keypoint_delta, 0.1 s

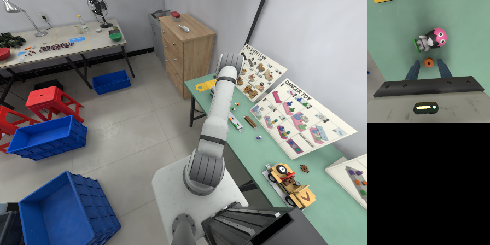R 273 739 752, 0 100 1, 93 -1 37, 47. Base. Camera 757, 0 83 56, 100 0 0

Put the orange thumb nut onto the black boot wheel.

R500500500537499515463500485 B500500500
